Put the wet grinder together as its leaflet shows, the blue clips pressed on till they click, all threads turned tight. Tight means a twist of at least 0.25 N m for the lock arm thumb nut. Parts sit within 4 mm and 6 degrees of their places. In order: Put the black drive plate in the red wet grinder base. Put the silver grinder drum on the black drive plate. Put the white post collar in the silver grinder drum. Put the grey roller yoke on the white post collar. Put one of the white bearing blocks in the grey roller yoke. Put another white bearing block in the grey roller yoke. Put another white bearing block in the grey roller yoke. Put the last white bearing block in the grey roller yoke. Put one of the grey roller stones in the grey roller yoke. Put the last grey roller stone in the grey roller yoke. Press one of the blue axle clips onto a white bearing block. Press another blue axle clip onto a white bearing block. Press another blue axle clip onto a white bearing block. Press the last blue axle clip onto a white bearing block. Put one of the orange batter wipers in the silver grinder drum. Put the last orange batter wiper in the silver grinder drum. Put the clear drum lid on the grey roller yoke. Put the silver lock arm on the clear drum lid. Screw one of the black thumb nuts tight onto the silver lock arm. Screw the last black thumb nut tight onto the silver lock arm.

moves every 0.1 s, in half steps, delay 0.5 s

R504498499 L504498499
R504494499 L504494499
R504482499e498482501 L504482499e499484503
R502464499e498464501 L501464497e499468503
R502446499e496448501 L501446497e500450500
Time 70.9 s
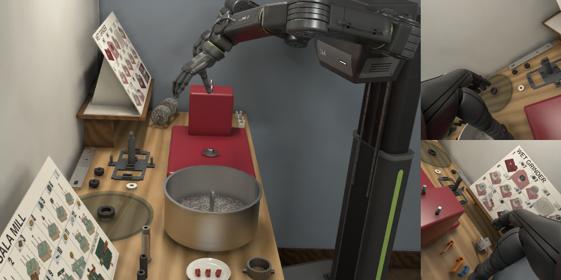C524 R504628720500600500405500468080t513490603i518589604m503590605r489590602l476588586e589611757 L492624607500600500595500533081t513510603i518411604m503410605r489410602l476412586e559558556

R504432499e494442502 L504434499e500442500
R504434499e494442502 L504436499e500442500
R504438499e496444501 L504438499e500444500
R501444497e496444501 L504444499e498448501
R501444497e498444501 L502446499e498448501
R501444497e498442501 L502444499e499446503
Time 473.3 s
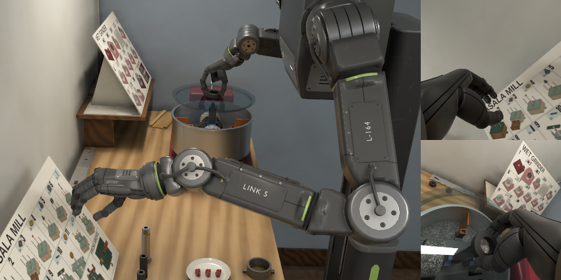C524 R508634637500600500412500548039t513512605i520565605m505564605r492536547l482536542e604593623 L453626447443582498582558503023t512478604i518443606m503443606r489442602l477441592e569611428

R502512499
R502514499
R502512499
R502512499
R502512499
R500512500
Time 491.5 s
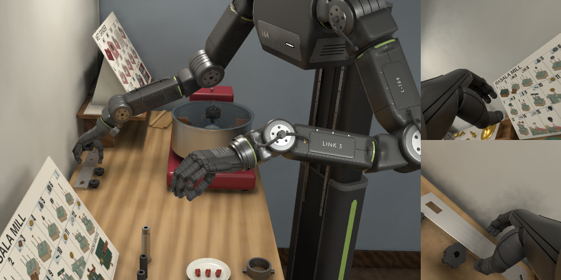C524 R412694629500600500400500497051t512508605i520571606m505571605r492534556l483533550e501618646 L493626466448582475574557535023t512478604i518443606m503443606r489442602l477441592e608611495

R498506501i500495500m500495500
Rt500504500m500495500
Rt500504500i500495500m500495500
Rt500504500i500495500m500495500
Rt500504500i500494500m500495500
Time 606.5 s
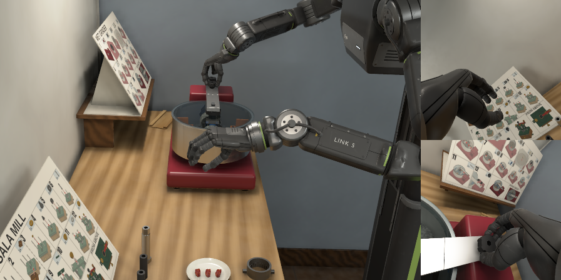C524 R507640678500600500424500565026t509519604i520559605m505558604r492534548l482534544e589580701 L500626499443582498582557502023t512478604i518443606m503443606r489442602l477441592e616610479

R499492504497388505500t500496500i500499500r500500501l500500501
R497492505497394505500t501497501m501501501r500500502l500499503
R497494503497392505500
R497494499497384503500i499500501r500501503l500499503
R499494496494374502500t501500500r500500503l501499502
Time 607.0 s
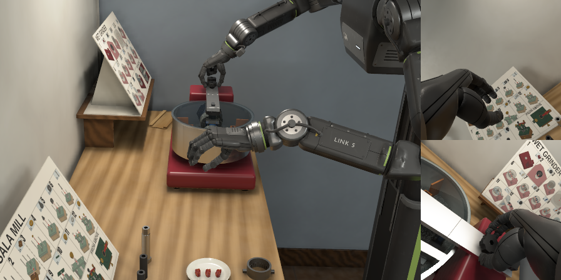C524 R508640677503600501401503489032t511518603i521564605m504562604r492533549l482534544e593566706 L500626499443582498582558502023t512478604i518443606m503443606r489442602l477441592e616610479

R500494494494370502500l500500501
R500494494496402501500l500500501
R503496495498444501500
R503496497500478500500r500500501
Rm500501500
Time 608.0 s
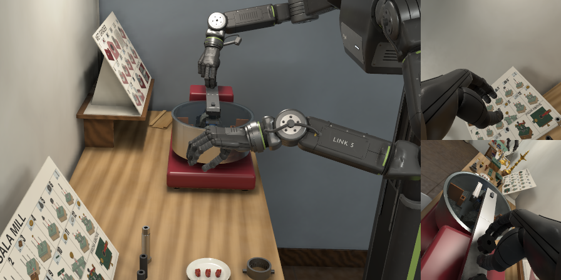C524 R507639678500600500477500403035t512515604i520563606m505563605r492533554l482533549e581578700 L500626499443582498582557502023t512478604i518443606m503443606r489442602l477441592e616610479

Rt500499500i500497499m500499499
R503500501500528500500t502512497i499492498m499493497r500501499l500500499e521482512
R503500501502572499500t503525491i498486496m499487494r500500498l500500498
R503500503502606499500t505534485i498481494m499482492r500500497
R503500501501620502500l501500498
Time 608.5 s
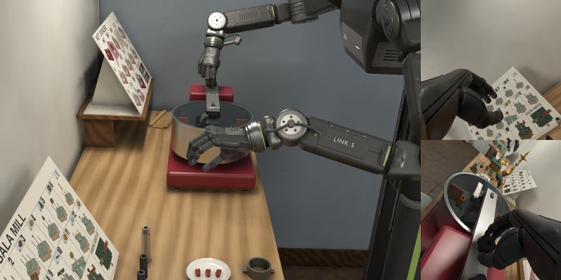C524 R507639677500600500476500403026t512520605i520559606m506559606r492533555l482533550e581578700 L500626499443582498582557502023t512478604i518443606m503443606r489442602l477441592e616610479

R503500501499618503500t504532486i497479493m500483493r500500498l501500498
R504498499499610503500r500500498
R504498499499604503500r500500498l500500498
R501500497499602503500r500500498l500500498
R501500497499614504500
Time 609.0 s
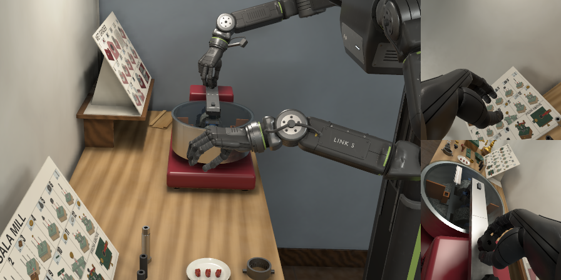C524 R507640678501600502434502425023t512523604i522559606m505558605r492534553l482533548e589570705 L500626499442582498582558502023t512478604i518443606m503443606r489442602l477441592e616610479

R500498500500628506500i496481493r499500498l500501498
R498498501502642506500
R499498503502638506500t505524492i497486496m499487496
R501498502503602503500t502509498i499495499m500496499r500500501l500499501
R501498502503548503500t500501500i501501500m500501500r501500501l500499501
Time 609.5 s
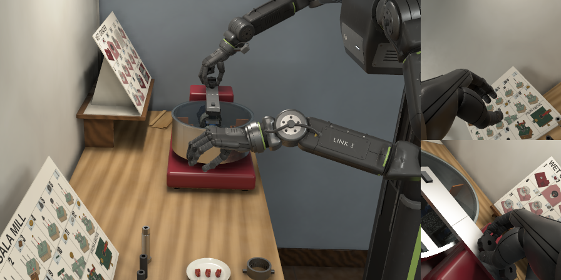C524 R507640677503600500400503501023t510522604i521558605m505558605r492533550l483533545e592565707 L500626499443582498582557502023t512478604i518443606m503443606r489442602l477441592e616610479

R501498502503474501500t500500499i501502500m501502500
R503498501500414500500t501500500i500503500m500503500
R504500501499376498500t501500499i500504500m500503500
R504500501499362498500t500496500i500506500m500506500r500500501l501500501
R503496501498370501500t501496500i499504500m500504500r499500503l500500502
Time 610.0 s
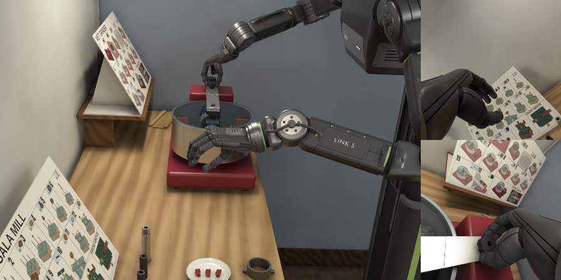C524 R507640677500600500424500565026t509519604i521558605m505558605r492533549l482533545e589580701 L500626499443582498582557502023t512478604i518443606m503443606r489442602l477441592e616611479

R499492503497384505500m500502500l500500503
R497492505497394505500t502499500l500500502
R497494505497394505500r500500502
R496494501497388503500l500500501
R497494497497378503500r500500502
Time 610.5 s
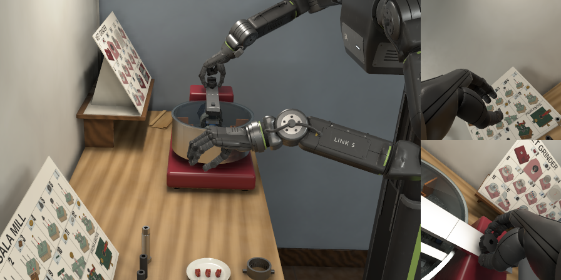C524 R508641677503600501400503495035t511515604i521564605m505564605r492533551l482533545e593566706 L500626499442582498582558502023t512478604i518443606m503443606r489442602l477441592e616610479

R498494494496366501500r500501502l500500502
R500494494496388501500t500506500i499494500m500494500
R501494496496430501500t500511500i499488500m500489500
Rt500505500i499497500m500498500
R504498499500494500500t501513497i499494498m500495498r500500498l500501499
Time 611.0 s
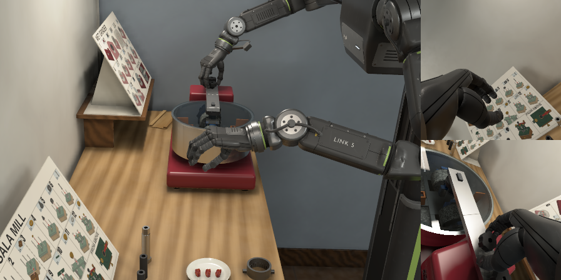C524 R507640678501600502439502420037t512515604i520564605m505564605r492533554l482533548e589570705 L500626499443582498582557502023t512478604i518443606m503443606r489442602l477441592e616610479

R504500501502530499500t503526491i499488496m500490495l501500498
R504500501502576499500t504531487i499484495m499486494r500500497
R504498501502608499500l501500498
R504498501501618502500t505531486i497481494m499483493r500500498l500500498
R504498499499616503500i497480494r500500498
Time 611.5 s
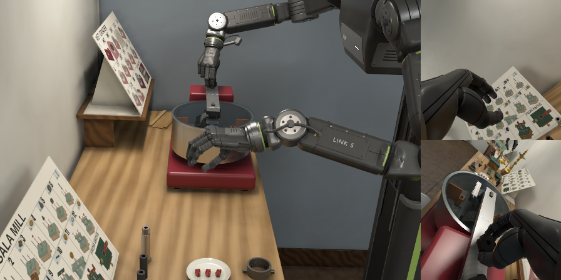C524 R507640678500600500474500403025t512521604i519560605m505558605r492534554l482533549e581577700 L500626499443582498582557502023t512478604i518443606m503443606r489442602l477441592e616610479

R503498497499610503500r500500498l500500498
R503498497497604503500
R503498495497604503500r500500498l500501498
R501500496499616504500
R499498498501630504500
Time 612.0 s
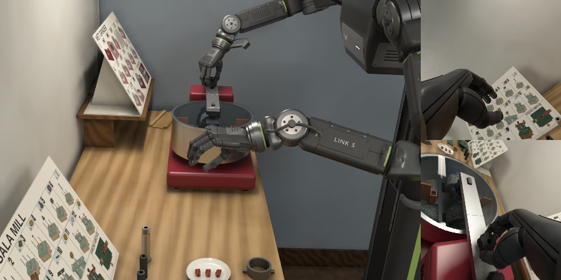C524 R507640678501600502421502438023t512523604i520560605m505558605r492534551l482533546e591568706 L500626499442582498582558502023t512478604i518443606m503443606r489442602l477441592e616610479

R499498498502642506500m500484494r500501498l500501499
R498496501502636506500t505523492i498487497m500489496r500501499
R498496501502596506500t501508498i499497499m500497499r500500501
R500498500503540503500t500501500i500502500m499501500r500499501l500499501
R500498500503468501500t501500500i500503500m499502500
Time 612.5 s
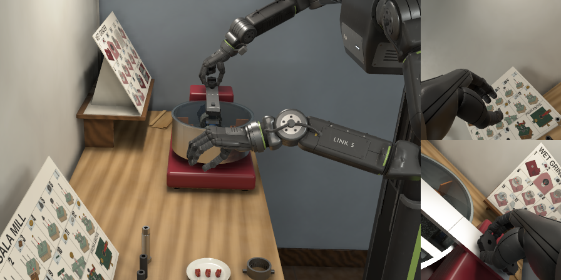C524 R507640678503600500401503512023t511523604i520559605m505557604r492534549l482534544e592567706 L500626499443582498582558502023t512478604i518443606m503443606r489442602l477441592e616610479

R500498500502410499500t502500500i500503500m500503500
R502500499500374500500t502500499i500504500m500503500
R504498501498362501500t501496499i500505500m500505500r500500501l500500501
R503498503498370501500t500496500i500503500m500503500r500500502
R501494504497384503500t501496500i500501500r500501504l500500501
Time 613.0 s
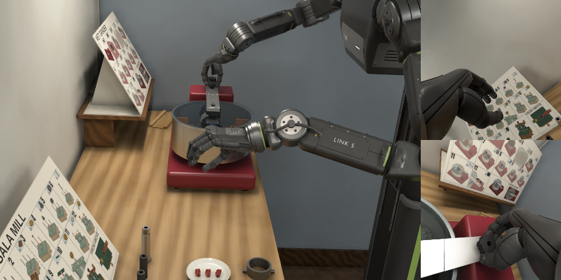C524 R507640678500600500421500561027t509519604i520559605m505558605r492534549l482534544e589579702 L500626499443582498582557502023t512478604i518443606m503443606r489442602l477441592e616611479

R497492505497394505500t501499500r500500503l501499504
R497492503497394505500t501500500r500500503
R496492499497388505500
R499494496497376503500r500500502
R501496496496368501500l500500502
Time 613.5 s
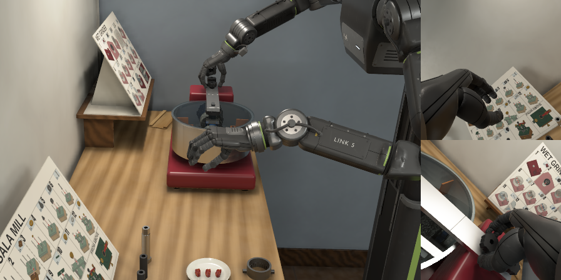C524 R508641678503600501404503471036t512514604i520564605m505563605r492534552l482534545e592565706 L500626499443582498582557502023t512478604i518443606m503443606r489442602l477441592e616610479

R500494494496392501500t500506500i500494500m500494500
R501496496496434501500t500511500i500488500m500490500l500500501
Rt500505500i499498500m500498500
R504498499500496500500t501513497i499495499m500496498r499500498l500500498
R506498500502534499500t503525491i498489496m500491495e519478515
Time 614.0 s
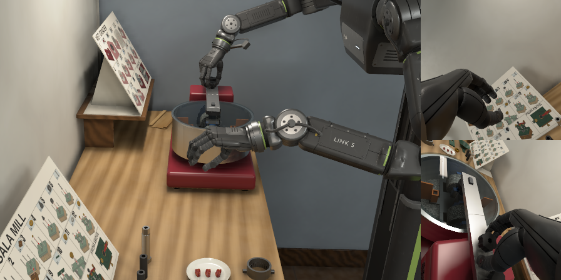C524 R507640678500600501457501410036t512515604i520564605m505563605r492534555l482532550e586573703 L500626499443582498582557502023t512478604i518443606m503443606r489442602l477441592e616610479

R504498501502580499500t504530488i498485495m500487494r500500497l501500498
R504498499502610499500t505530487i498483495m500485494l501500498
R504498499501620502500t505530487i498481494m500484494r500500498
R504498499499616503500r500500498l500500498
R503498497499610503500r500500498l500500498
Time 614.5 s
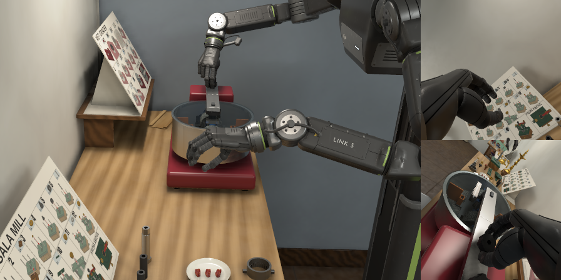C524 R507640678500600500467500406024t511523603i520560605m505558604r491534553l482533549e582577701 L500626499443582498582557502023t512478604i518443606m503443606r489442602l477441592e616610479

R505498494497604503500
R503498495497604503500t506530487r500500498l500501498
R503498495499616504500
R499498496500632506500
R499496496502642506500t508530487i496482495r500501499l500501499
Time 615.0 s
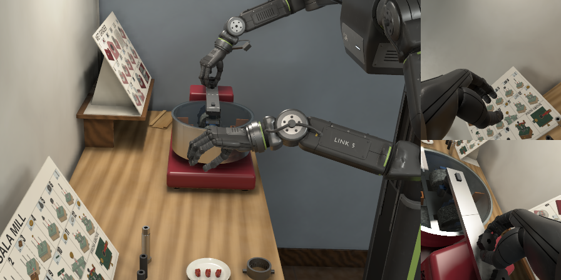C524 R507640678502600502412503453022t511523603i522560605m506558604r492534551l482533546e591565706 L500626499442582498582558502023t512478604i518443606m503443606r489442602l477441592e616611479

R497496499502634506500t505521493i497489497m499490497
R497496499502592506500t501506499i499498500m500498500r500500501l500499500
R497496499503534503500t499500500i501501500m500501500r500499501l500499501
R497498499503462501500i501503500m500502500
R500500500500404500500t501501500i501503500m500503500
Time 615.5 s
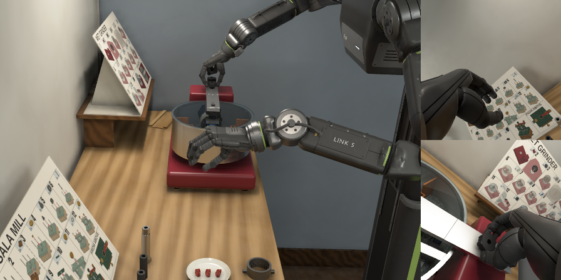C524 R508640678502600500406502534022t510523604i522558605m506557604r492534549l482534544e591571705 L500626499442582498582558502023t512478604i518443606m503443606r489442602l477441592e616611479

R504500499500370500500t501501499i500504500m500503500
R504498501498362501500t502497499i499504500m500504500r500500501l500500501
R503494501499372503500t502495500i498502500r500500502l500500502
R499494503497386503500r500501504l500500503
R497492503497394505500t502498501
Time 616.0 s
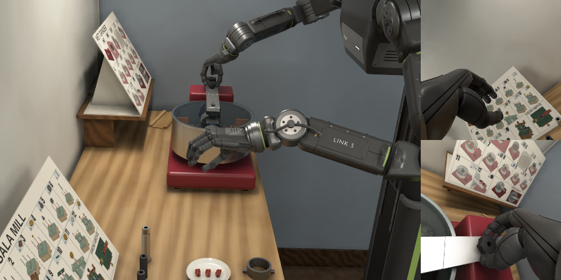C524 R507640677501600500412501548029t509518604i522561605m506559605r492533549l482533545e590575704 L500626499443582498582557502023t512478604i518443606m503443606r489442602l477441592e616611479

R497494503497392503500r500500503l500500502
R497494499497388503500r500500503l501500503
R499494496495376504500
R500494494495368504500m499501501
R501494496495394504500
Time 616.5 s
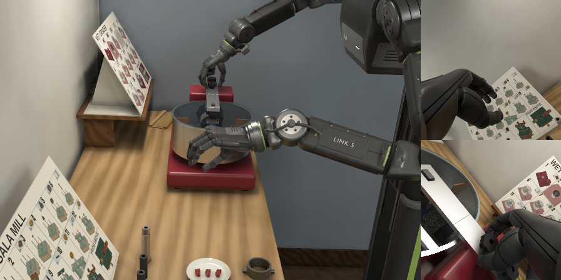C524 R507641678503600502407503463036t512514604i521564605m506563605r492534553l482533547e592565707 L500626499443582498582557502023t512478604i518443606m503443606r489442602l477441592e616611479

R501494496496436501500i499500500
hold
R503498497502492499500
hold
hold
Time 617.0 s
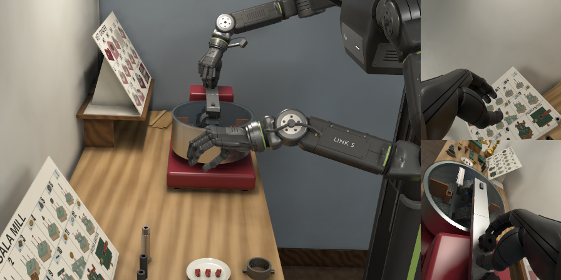C524 R507640678500600500465500406036t513515605i520564605m505564605r492534556l483533550e583576702 L500626499443582498582557502023t512478604i518443606m503443606r489442602l477441592e616611479

Rt500505500i500496501m500495500
R500500500500504500500t500510500i500491501m500489500
Rt500504499i500499500m500498499
R503498501500512500500t501514496i500494498m500494497r499500498l500500498
R503500501502548499500t502525491i499488496m500489495
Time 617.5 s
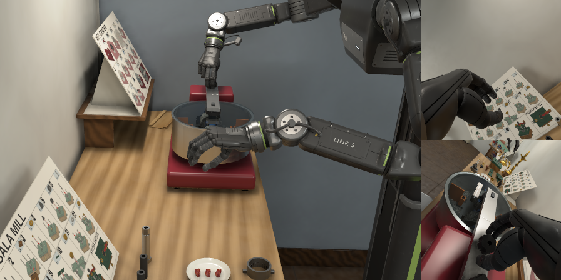C524 R507640678500600500477500403037t513515605i520564605m505564606r492534556l483533550e581577700 L500626499442582498582558502023t512478604i518443606m503443606r489442602l477441592e616611479

R503498501502590499500t504532487i498483495m500484494r500500497l500500498
R504498499501614502500i498483495l500500498
R504498501501620502500t504531487i497481495m499484494r500500498
R504498499499614503500i497481494r500500498l501500498
R503498497497608503500r500500498
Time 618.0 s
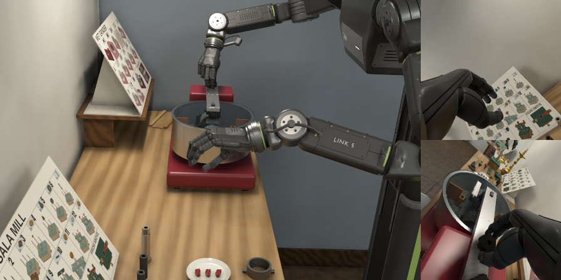C524 R507640678501600501463501407024t512522604i521560605m505558604r491534554l482533549e582577701 L500626499443582498582557502023t512478604i518443606m503443606r489442602l477441592e616611479

R503498497497602503500r500500498l500500498
R501500497499606503500
R499498498499620504500t505531486r500500498l500500498
R497498499502636506500
R498496501502644506500
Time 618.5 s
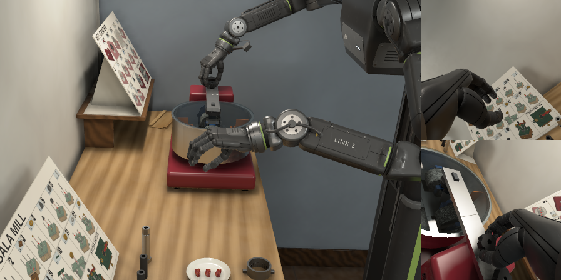C524 R507640678502600502410502457023t512523604i520560605m505558605r492534551l483533546e592565706 L500626498442582498582558502023t512478604i518443606m503443606r489442602l477441592e616611479

R498496501502622506500t503517495i499491498m500492497
R498496501503578503500t500501500i500501500m500501500r500500501l500500501
R498498501503510501500t500501500i500502500m500502500
R501498502502442499500t501501499i500503500m500503500
R503500501501392497500t502501499i500504500m500503500
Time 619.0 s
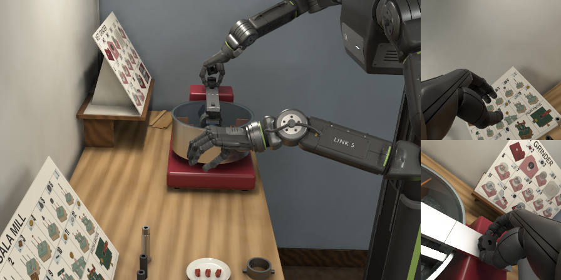C524 R507640677501600500408501540023t512522604i519559605m505557605r492534549l482533544e591573704 L500626499442582498582558502023t512478604i518443606m503443606r489442602l477441592e616611479

R506500500499366498500t501501499i500504500m500503500
R505498503499364498500t500496500i500504500m500503500r500500502l500500501
R501496504498376501500i500501500l500500503
R497494505497388503500t501497500m500502500
R497494503497394505500t501499500r500500502l500500503
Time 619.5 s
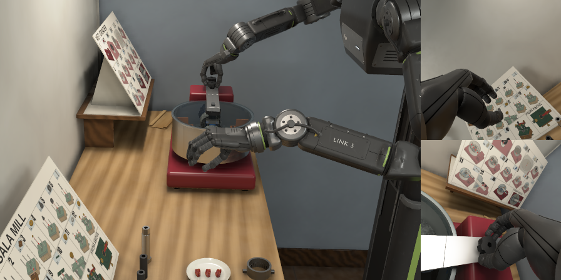C524 R507640677500600500410500543030t512518604i519561605m505560605r492534550l482533545e591574704 L500626499443582498582558502023t512478604i518443606m503443606r489442602l477441592e616611479

R497494503497394505500l500499502
R497492499497388503500r500500502l500500501
R499494496496376501500r500500502l500500501
R500494494496372501500t500502500i500501500m500498500r500500502e434566462
R500494494496404501500t500508500m500493500
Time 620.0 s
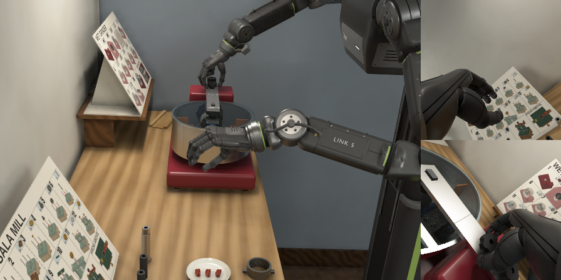C524 R507641678502600502412503452036t513515604i519564605m505564605r492533552l482533548e592565706 L500626499443582498582557502023t512478604i518443606m503443606r489442602l477441592e616611479

Rt500506500
R503496497500482500500t500508499i500495500m500497500
R504498499500506500500t501517495i499488498m500494497r500500498l501500498
R504500501500548500500t502518494m500493497
R504500499500590500500t502513497i500494499m500494498r500500497
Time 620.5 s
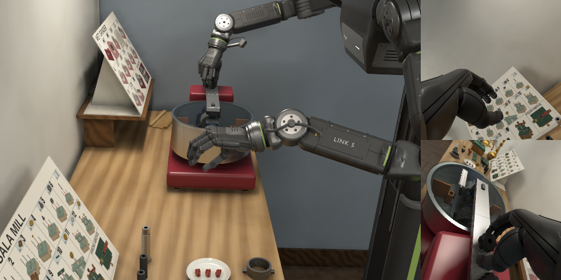C524 R507640678500600500471500404031t513519604i519565605m505560605r492533555l482533550e583576701 L500626499443582498582557502023t512478604i518443606m503443606r489442602l477441592e616611479

R504498499502614499500t503515496i500493499m500493498l500500498
R504498499501620502500t503519494i499490498m500491497r500500498
R504498499499614503500t504523491i498487497m500488495r500500498l500500498
R503498497497608503500t504526489i498485496m500487495r500500498l501501498
R503498495497602503500t504527489m500487495r500500498
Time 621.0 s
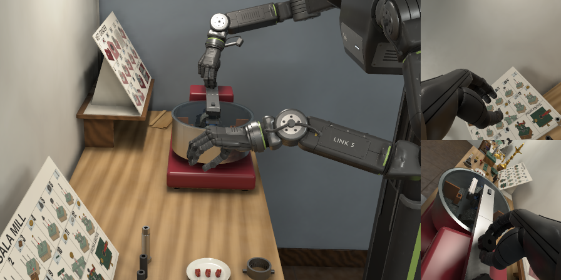C524 R507640678500600501455501411024t512523603i520561605m505559604r492533553l483533548e585574703 L500626499443582498582557502023t512478604i518443606m503443606r489442602l477441592e616610479

R500498494499608503500i498484496r500500498l500501498
R501498496499622504500t505530487i497481495m500484494r499501498
R497498497502636506500
R497496499502644508500
R497496499504622505500t504517495i499491498m499492498
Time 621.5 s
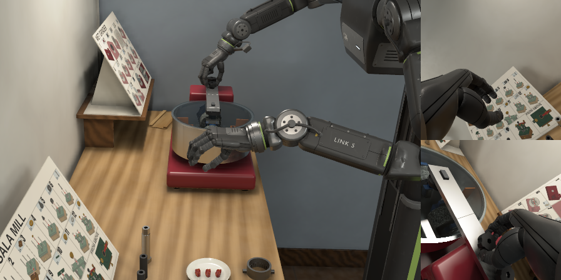C524 R507640678502600501405502470023t512524603i521560605m505558604r492533550l483534545e592564707 L500626499443582498582558502023t512478604i518443606m503443606r489442602l477441592e616611479

R497496499503576503500t500501500i500501500m500501500r501499501
R498498501503510501500t501500500i500502500m500502500
R498500501501442502500i500503500m500503500
R501500502500392500500t502501499i500504500m500503500
R504500501499366498500t501501499i500504500m500503500
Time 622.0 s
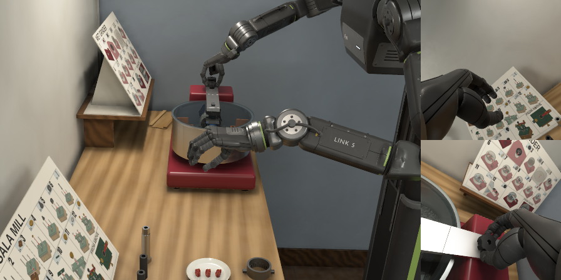C524 R507640678501600499417501556023t510522604i520558605m505557604r491534548l482534544e590576703 L500626499442582498582558502023t512478604i518443606m503443606r489442602l477441592e616611479

R504498501500364500500t500500499
R501494504499376503500i500499500
R497492505497388505500t500499500m500499500
R497492505497394505500
R498494501497394503500
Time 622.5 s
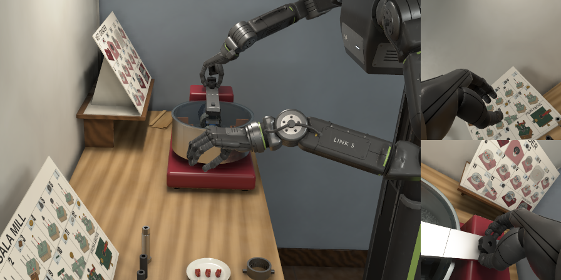C524 R507641677503600501401502514030t511519604i520563605m505562605r492533549l482534544e592570705 L500626499442582498582558502023t512478604i518443606m503443606r489442602l477441592e616610479

R499494498497388503500
R499494496497376503500
R501494496496372501500t502501501i499500500m500498501r499501507l500499506
R501496496496404501500t502503501m500501501
R503496495r499501505
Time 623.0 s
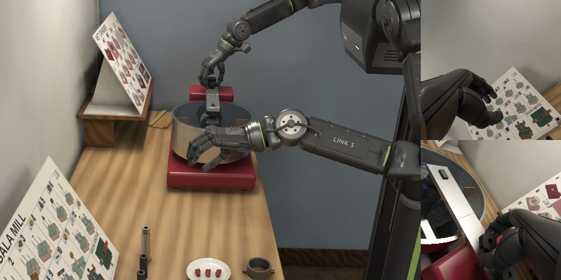C524 R507641678502600502416503445031t511518603i521563605m505561605r492533549l482534544e591566706 L500626499443582498582557502023t512478604i518443606m503443606r489442602l477441592e616610479

R503498497500482500500t501504500
R504498499500506500500t500501500
R504498499500548500500t501512497i500494499m500493498r500500499
R502498499502590499500t503524491i499487497m500486495r500500497l500500498e552446532
R502498499502614499500t504533485i499483495m500483493
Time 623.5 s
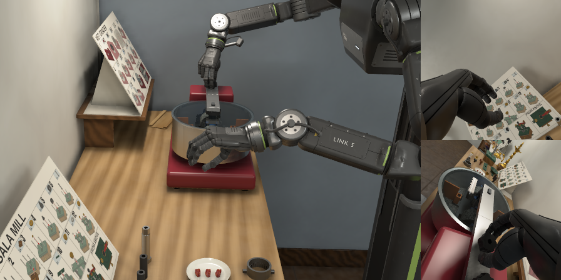C524 R507640678500600500474500403030t512520604i520563605m505562606r492534555l482533549e581577700 L500626499443582498582557502023t512478604i518443606m503443606r489442602l477441592e616610479

R504498499501620502500t505531486i498484496l501500498
R503498497499616504500t505531486i498483496m499484494r500500498l501501498
R503498495499608504500r500500498
R503498495497602505500r500500498l500500498
R501498496497606503500r500500498l500500498
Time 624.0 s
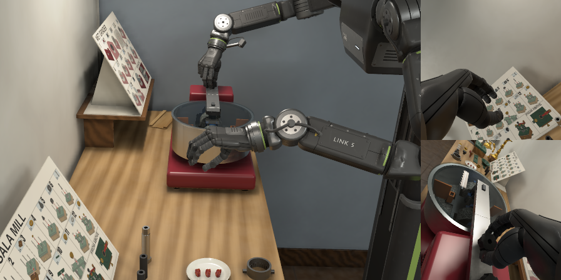C524 R507640678502600502434502425023t512524604i521561605m506559604r491534553l482533548e587571704 L500626499442582498582558502023t512478604i518443606m503443606r489442602l477441592e616611479

R499498496499622503500
R497496499499636504500t507532485r500501498l500500498
R497496499502644506500
R498496501502622506500t504517494i498492498m500492497r500500499
R496496501503576503500t500501500i500501500m500501500r500499501l500500501
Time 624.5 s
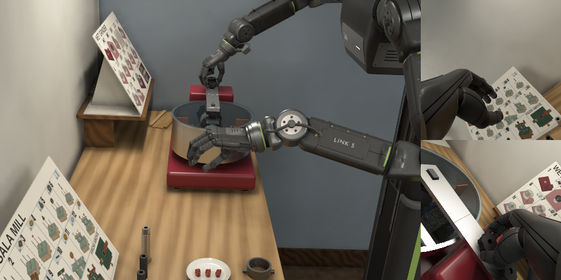C524 R507640678502600501401502484023t511524604i521560605m505559604r492534550l482534545e592564707 L500626499443582498582557502023t512478604i518443606m503443606r489442602l477441592e616611479

R496498501503510501500t500500499i500502500m500502500
R499498503502442499500t501500500i501503500m500503500
R503500501501392497500t502502499i500504500m500503500
R506500500499366498500t502501500i500504500m500503500
R505498503499364498500t501497500i500504500m500503500r500500502l500500501
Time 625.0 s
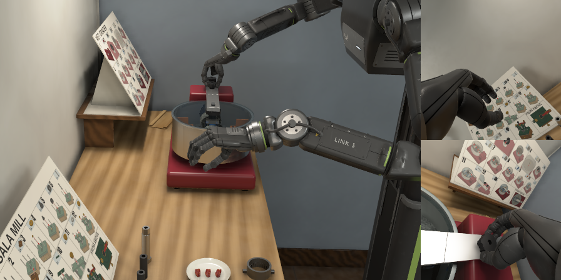C524 R507640677500600499423500564025t509521604i520559605m506558605r492534549l482534544e588578702 L500626499443582498582557502023t512478604i518443606m503443606r489442602l477441592e616611479

R503496503498376501500t501496500i500501500r500500503l500499503
R499494504497390503500i499499500r500500503
R497494505497394505500t501499500r500501503l501499503
R497494503497394505500m500500501r500500503
R497492499497388503500r500500502
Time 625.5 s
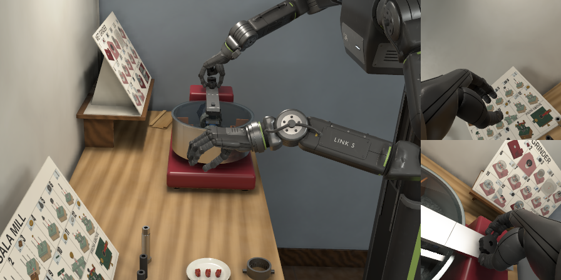C524 R507641677503600501400502505032t511518604i521564605m506562605r492533550l482534545e592567706 L500626499442582498582558502023t512478604i518443606m503443606r489442602l477441592e616611479

R498494494496376501500l500500501
R500494494496372501500l500500501
R501494496496402501500
hold
hold
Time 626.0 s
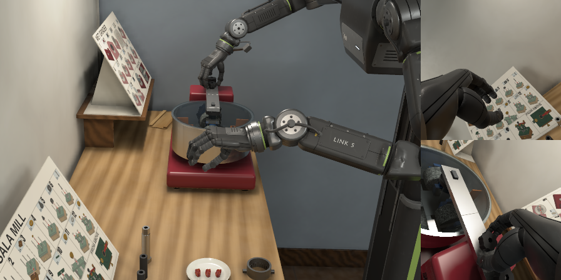C524 R507641678501600502426502433036t512515604i520564605m506564605r492534555l482533549e589568705 L500626499443582498582557502023t512478604i518443606m503443606r489442602l477441592e616611479

R504498499500494500500
hold
hold
hold
R501498497500502500500t501505501i500495501m500494500
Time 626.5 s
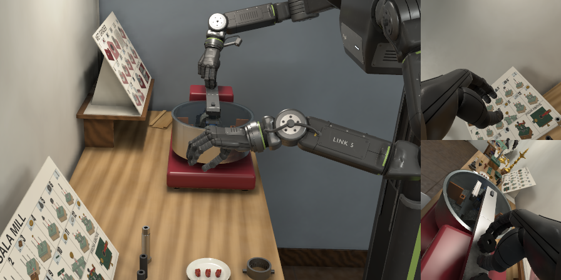C524 R507640678500600500477500403036t512515604i520564605m506564606r492534555l482533550e581577700 L500626499443582498582557502023t512478604i518443606m503443606r489442602l477441592e616611479

R502498499500504500500t501511501i500490501m500489500
Rt501504500i500499500m500497499
R502500499500512500500t501513496i499495498m499494497r500500499l500501499
R503500501500548500500t503525490i498488496m499488494r500500497l500500498
R503500501500590500500t504532486i498484495m499484493l501500498
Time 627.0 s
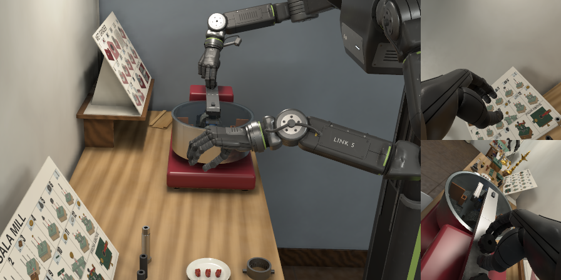C524 R507640678500600500477500403034t512516604i520563605m506562606r492534555l482533550e581577700 L500626499443582498582557502023t512478604i518443606m503443606r489442602l477441592e616611479

R504498501502614499500t504530487l501500498
R504498499501620502500t504530487i498481495m500483494r500500498l501501498
R504498499501614502500i498481494r500500498
R503498497499606503500r500500498l500500498
R503498495497602503500r500500498l500500498
